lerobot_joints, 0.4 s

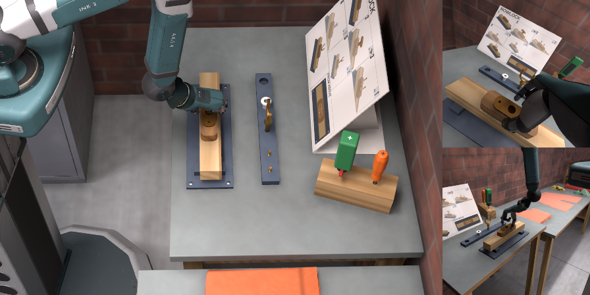R joints -31 72 119 -51 26, 419 249 110, -5 28 -96, 98 19 1, 29, tips 15 16 124, 15 77 125, 6 44 74. Torso joints 966. Camera 624 -888 1603, -9 56 -82, 99 15 0
{"j1.pos": -31.1, "j2.pos": 71.7, "j3.pos": 119.3, "j4.pos": -51.3, "j5.pos": 25.8, "grip.pos": 30, "thumb_x.pos": 15.0, "thumb_y.pos": 16.3, "thumb_z.pos": 124.3, "index_x.pos": 15.0, "index_y.pos": 77.0, "index_z.pos": 125.3, "middle_x.pos": 6.4, "middle_y.pos": 43.6, "middle_z.pos": 73.9, "t1.pos": 965.7}

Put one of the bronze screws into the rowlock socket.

{"j1.pos": -31.6, "j2.pos": 66.4, "j3.pos": 122.2, "j4.pos": -47.9, "j5.pos": 16.1, "grip.pos": 30, "thumb_x.pos": 15.1, "thumb_y.pos": 16.4, "thumb_z.pos": 124.3, "index_x.pos": 15.0, "index_y.pos": 77.4, "index_z.pos": 125.2, "middle_x.pos": 6.4, "middle_y.pos": 43.6, "middle_z.pos": 74.3, "t1.pos": 965.7}
